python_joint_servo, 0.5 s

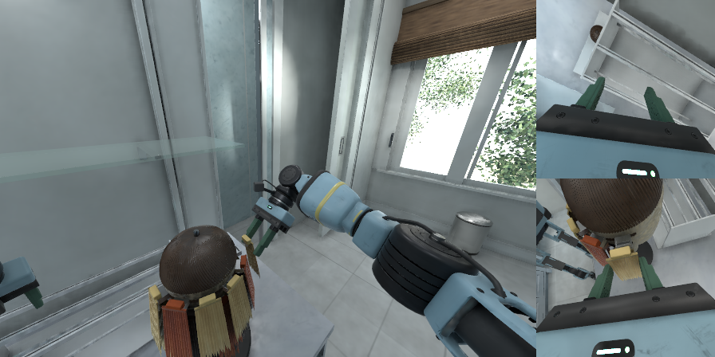R joints 116 4 -74 35 122 -98 -87, 595 7 275, -40 59 -70, 83 56 0, 46. L joints 126 78 -92 113 73 -94 -93, 476 478 233, 22 29 -93, 80 -60 0, 70. Torso joints 396. Base. Camera 211 -7 601, 94 -7 -34, -7 -100 0
right.servo_j([2.026, 0.066, -1.290, 0.617, 2.127, -1.716, -1.516])
right.gripper.move(0.046)
left.servo_j([2.199, 1.360, -1.613, 1.977, 1.268, -1.638, -1.622])
left.gripper.move(0.070)
torso.move(0.396)
base.move(0.000, 0.000, 0.000)

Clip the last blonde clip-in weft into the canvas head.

right.servo_j([2.026, 0.046, -1.288, 0.605, 2.119, -1.704, -1.509])
right.gripper.move(0.034)
left.servo_j([2.117, 1.374, -1.587, 1.651, 1.432, -1.648, -1.400])
